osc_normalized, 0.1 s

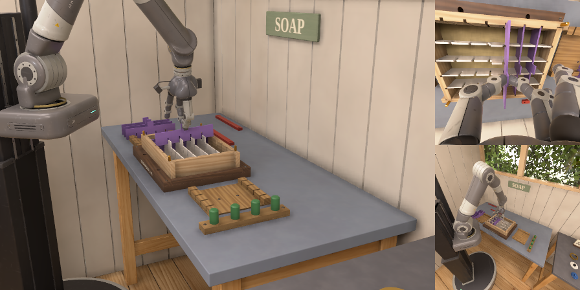R 425 251 151, -5 13 -99, -59 80 14, 0, tips 0 -12 175, 30 99 175, 0 9 177, -30 94 177. Base. Camera 886 -1234 575, -21 93 -31, 98 22 -2

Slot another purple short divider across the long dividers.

[-0.004, -0.003, -0.017, 0.000, 0.011, 0.000, 1.00, 0.000, 0.000, 0.000, 0.000, 0.000, 0.000, 0.000, 0.000, 0.000, 0.000, 0.000, 0.000, 0.000, 0.000, 0.000]
